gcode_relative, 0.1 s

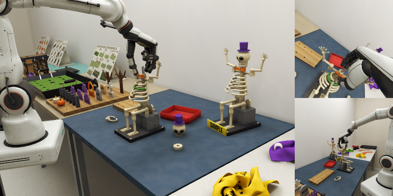R 568 89 287, -1 -1 -100, 89 45 -2, 45, tips 21 34 177, 34 99 178, 9 99 178, -14 57 94, -31 55 84. Camera 414 -1126 542, 13 94 -30, 98 -16 -7

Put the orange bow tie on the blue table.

G91 G1 X-0.2 Y-0.8 Z-4.9
